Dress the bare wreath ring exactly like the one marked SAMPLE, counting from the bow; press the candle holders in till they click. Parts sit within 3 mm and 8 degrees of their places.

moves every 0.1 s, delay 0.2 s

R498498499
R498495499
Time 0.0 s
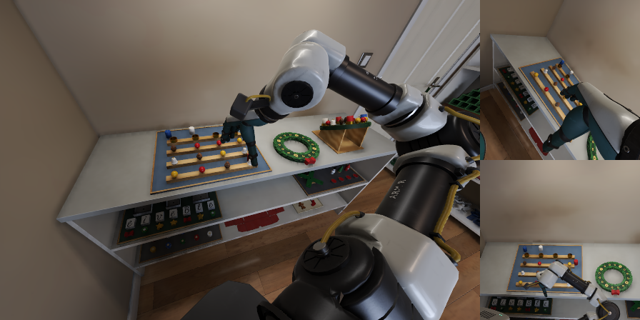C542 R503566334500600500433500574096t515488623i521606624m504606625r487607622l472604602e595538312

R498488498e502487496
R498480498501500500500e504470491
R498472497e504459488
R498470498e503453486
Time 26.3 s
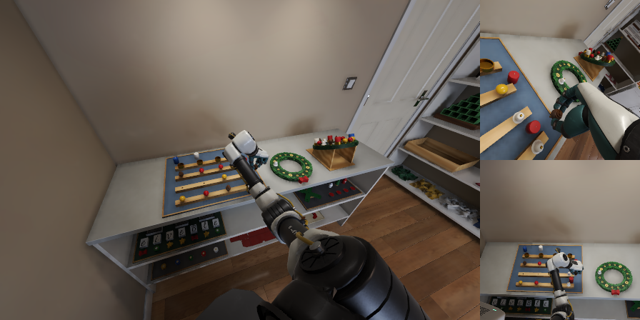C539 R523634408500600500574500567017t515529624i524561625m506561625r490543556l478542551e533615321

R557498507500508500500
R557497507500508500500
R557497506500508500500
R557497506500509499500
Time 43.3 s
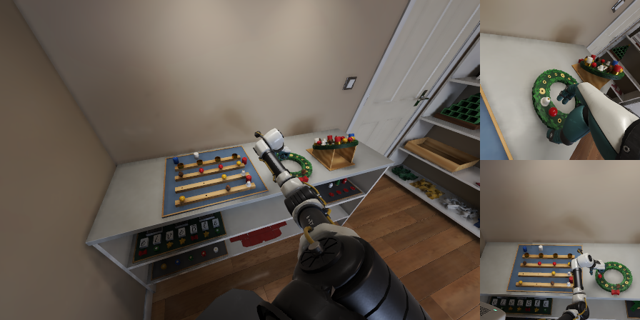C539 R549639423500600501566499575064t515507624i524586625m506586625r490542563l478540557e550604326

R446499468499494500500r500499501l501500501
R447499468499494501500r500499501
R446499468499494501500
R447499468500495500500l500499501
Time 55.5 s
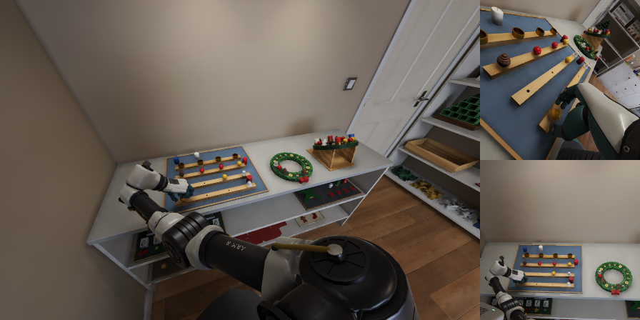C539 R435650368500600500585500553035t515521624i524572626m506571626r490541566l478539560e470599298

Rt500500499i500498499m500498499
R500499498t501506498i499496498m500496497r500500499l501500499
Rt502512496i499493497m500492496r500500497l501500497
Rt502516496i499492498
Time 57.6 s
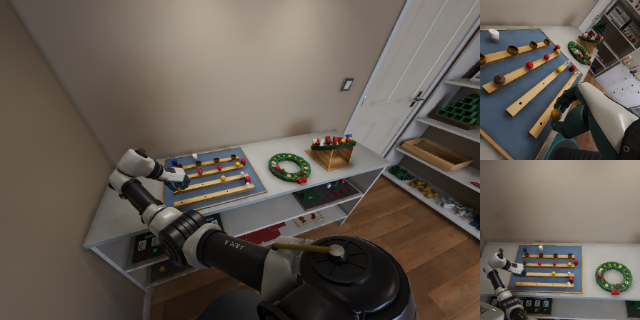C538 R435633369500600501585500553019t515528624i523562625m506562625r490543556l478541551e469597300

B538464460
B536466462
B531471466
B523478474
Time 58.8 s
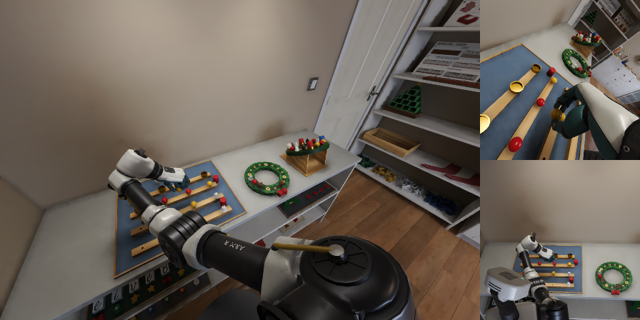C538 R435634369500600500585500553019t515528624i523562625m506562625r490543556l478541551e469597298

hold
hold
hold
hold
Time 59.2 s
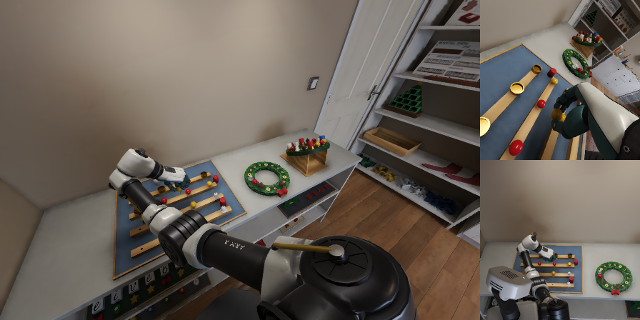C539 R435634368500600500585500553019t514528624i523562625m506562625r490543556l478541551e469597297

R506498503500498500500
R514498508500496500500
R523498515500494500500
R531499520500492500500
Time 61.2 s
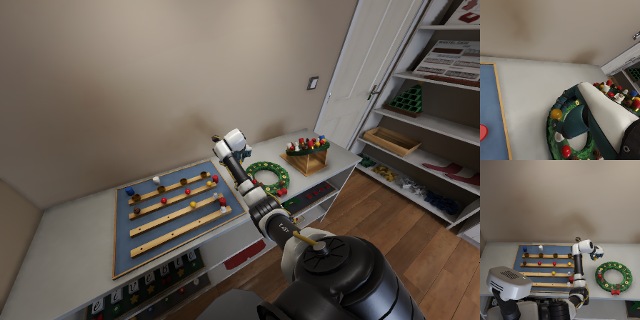C539 R503634417500600500529500596019t514528624i523562625m506562625r490543556l478541551e525612323

R546501531501486500500
R542505528501488500500
R531513520501491500500
R518520511501495500500
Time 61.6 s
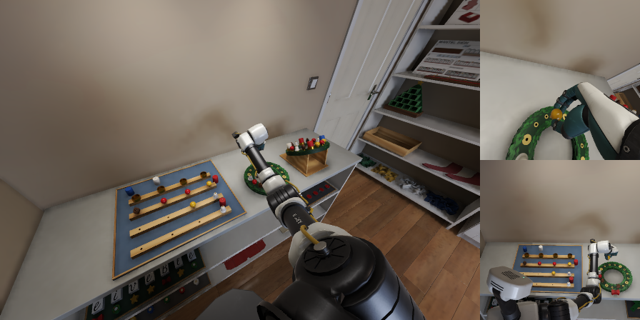C539 R521634430500600499511500599019t514528624i523562625m506562625r490543556l478541551e537604329

R507521503
R501516499
R499509498
R500504498
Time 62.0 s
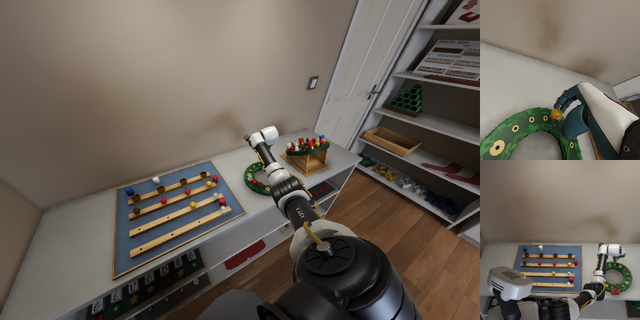C539 R530641437500600500502500600019t514528624i523562625m506562625r490543556l478541551e538600332

R500500498
hold
hold
hold
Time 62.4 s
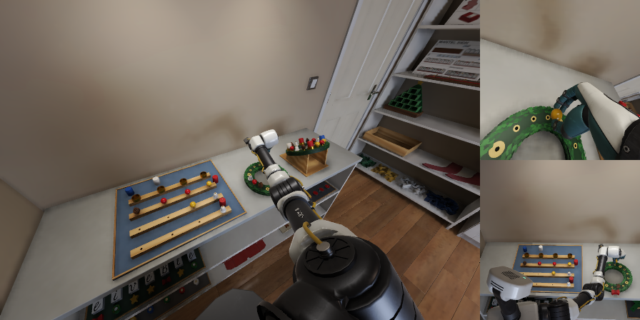C539 R530645437500600500502500600019t514528624i523562625m506562625r490543556l478541551e538600332

hold
R500499499499499501500
R500501500498499502500
R500502500497500502500
R500503498
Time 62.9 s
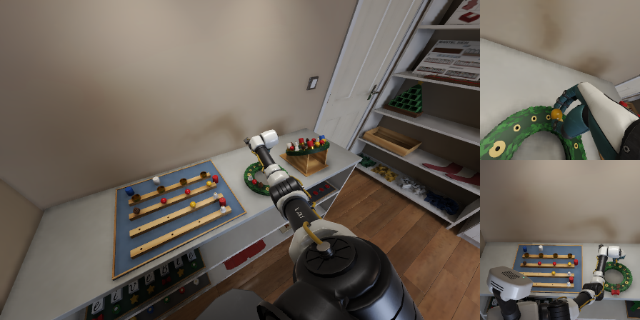C539 R530645437500600499501501600019t514528624i523562625m506562625r490543556l478541551e538600332

R500503498
R500502497t502515496m500493498
R500500498
R500500498
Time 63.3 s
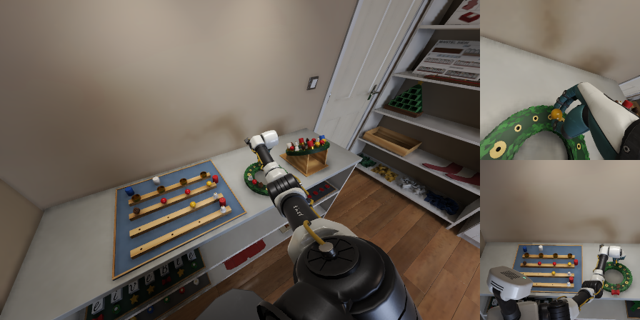C539 R530647437498600497502503600019t514528624i523562625m506562625r490543556l478541551e536598333

R500500498
R500502498
R500504497
R500504497
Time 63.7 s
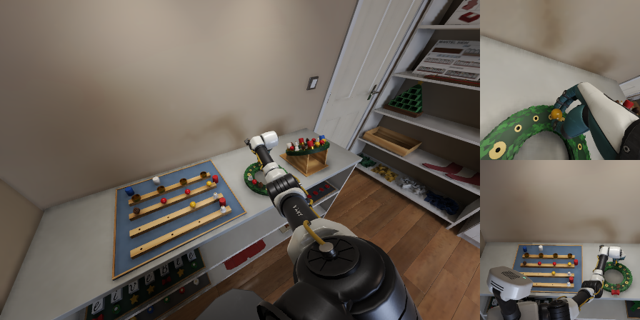C539 R530648437498600497502503600019t514528624i523562625m506562626r490543556l478541551e535598333

R499503498
R499503498
R500503497
hold
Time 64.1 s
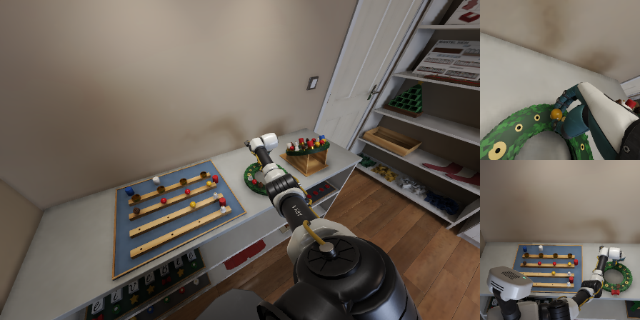C539 R530651437498600497502503600019t514528624i523562625m506562626r490543556l478541551e534598333

hold
R500498498t502513497i499493498
R499497498t501505499i500497499m500497499
Rt500499500i500501500m500501500
R499495498t500498500i500503500m500503500
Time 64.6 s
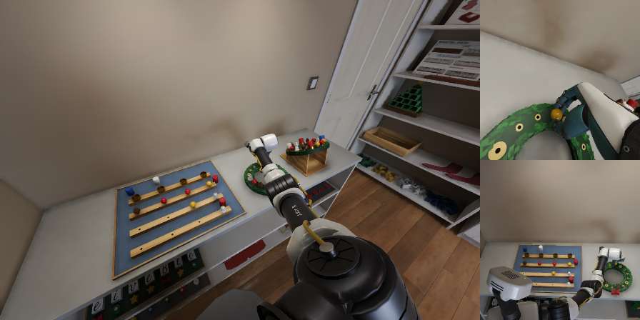C539 R530652437498600497502503600020t515528624i523562625m506562626r490543556l478541551e534598334

R500490497502500499500t500496500i500505500m500505500
R499482496503500498500t500486500i500515500m500517500r500500503l500500502
R496473494503499499500t500481500i500521500m500523499r500499504l500499503
R489466491501497500500t500486500m500517499r500498507l501498506
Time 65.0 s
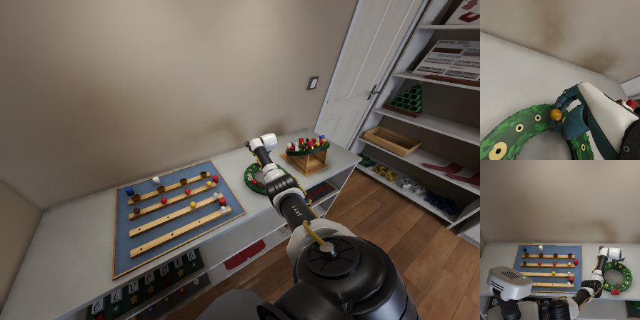C539 R530650437499600498502502600025t514525624i524565625m506565626r490543556l478541551e535598333

R475470482500492500500
R461481473500488500500r500501503l500500503
R452491467500486500500r500500502l500500502
R449496466500486500500r500500502
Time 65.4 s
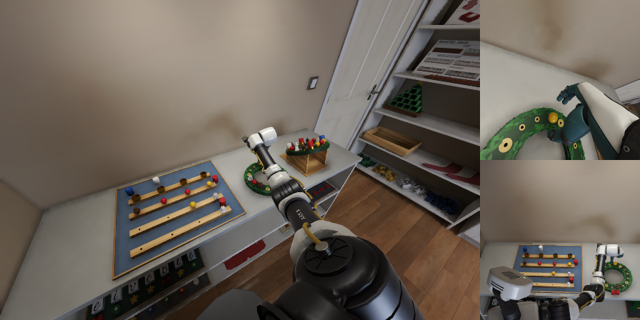C539 R525640434500600500497500600063t514508624i524586626m506586625r490541563l479539557e539602330

R449498466499485500500r500499502
R449499466499485500500l501500501
R449499465499485500500
R449499466500485501500
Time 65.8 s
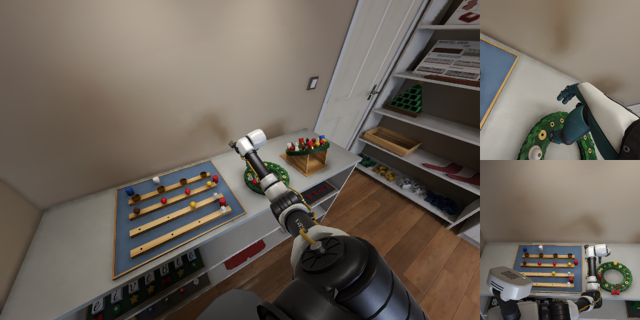C539 R506638421500600501478500597064t514507624i524586625m506587625r490541565l478539558e539610324

R449498466500485501500
R449498466500485500500
R450498466499485500500
R452499468499486500500
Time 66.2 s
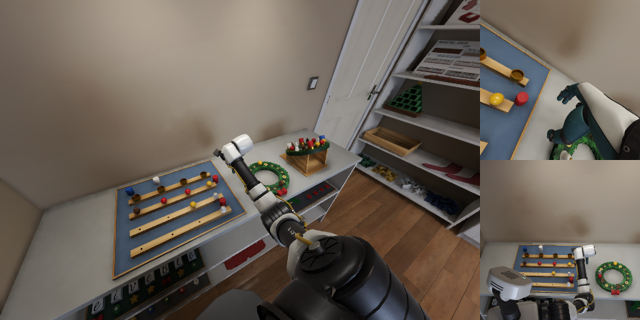C539 R486638408500600501458499591064t514507624i524586625m506587625r490540566l479539559e531617319

R459503473500488500500
R467506478500491500500
R479510485500494501500
R489511491
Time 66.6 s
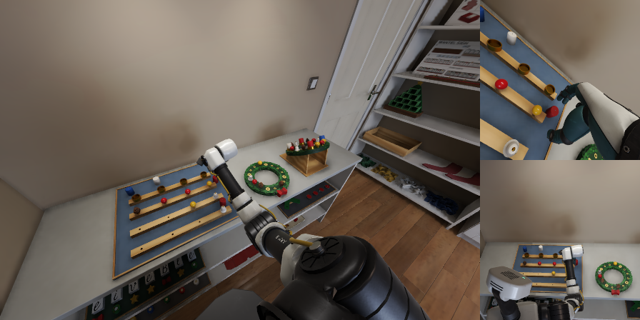C539 R467639396501600500442500581064t514507624i524586625m506587625r490540566l479539559e518621313

R497508496500499500500
hold
R500499499
hold
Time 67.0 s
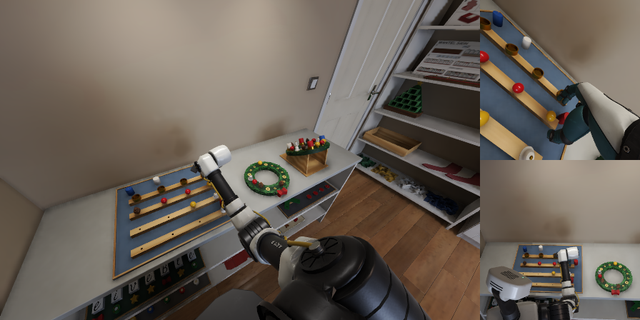C539 R462643392500600500437500578064t514507624i524586625m506587625r490540566l479539559e515623309

hold
R500507500t501512500i500488500m500488500
R500515501
R500518501t500512500i500488500m500488500
R500514500t500510500i500487500m500488500
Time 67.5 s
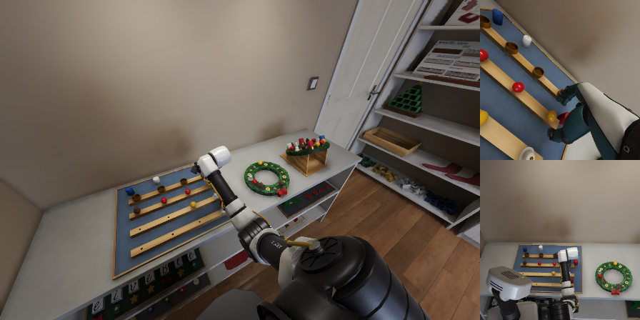C539 R462645392500600500437500578052t515513624i524580626m506580625r490540566l479539559e515623309

R500509499t500509500i500487500m500488500
R500504499t500509500i500494500m500489500
Rt500509500i500495500m500495500
Rt500500499i500498500m500500499
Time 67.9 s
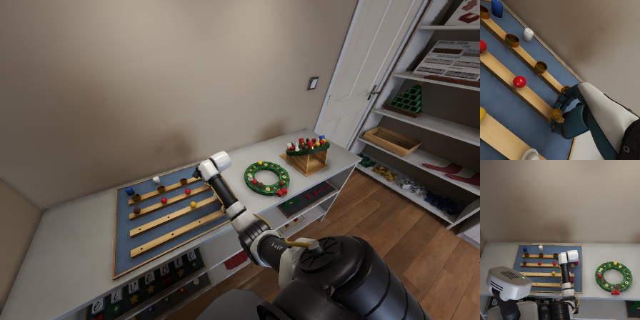C539 R462651393500600500437500578024t515526624i524564626m506565625r490540566l479539559e515624308

Rt500505498i499495499m500497498r500500499
Rt501512496i499492497m500493497r500500497l500500497
Rt501511497i499494498m500494498
R500494499t501511497i499494498m500494498r500500497
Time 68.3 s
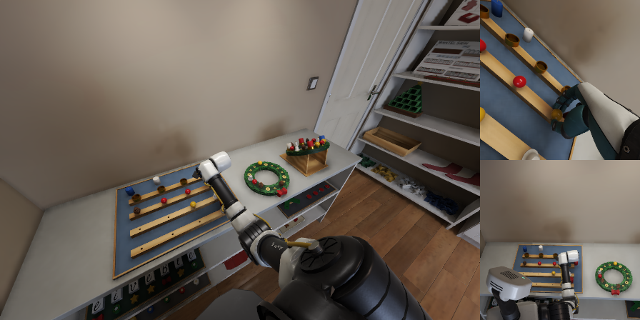C539 R462651393500600500437500578021t515527624i524562626m506564625r490540565l479539559e515624308

R500486498r500500497l501501498
R501475499l501501498
R503464501r500500497l500501498
R514462507
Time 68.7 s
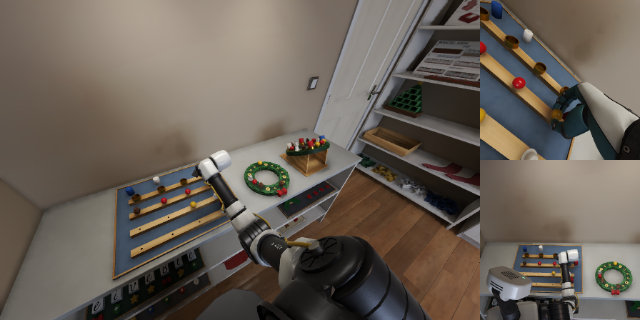C539 R462648392500600500437500578020t515528624i524562625m506563625r490540561l479540555e515623308

R529466516r500501497l500500498
R543477523
R550488528r500501498l500501498
R552496528
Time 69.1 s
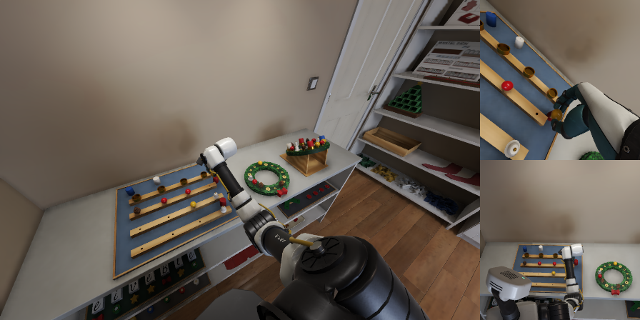C539 R469635397500600500437500578020t515528624i524562625m506563625r490541558l479541553e519620314

R553498529
R552497528t501513497i499493498m500494498r499501499l500500499
R552497528t501515497i499492498m500493498
R552499528t502516495m499492497r500501499
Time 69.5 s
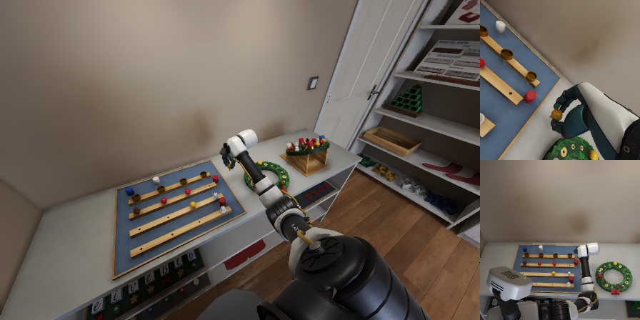C539 R490634409500600500437500578020t515528624i524562625m506563625r490541557l478542552e536613322

R551501528r500501499
R543508524i498492497
R530517516t501515496i498491497
R515522507
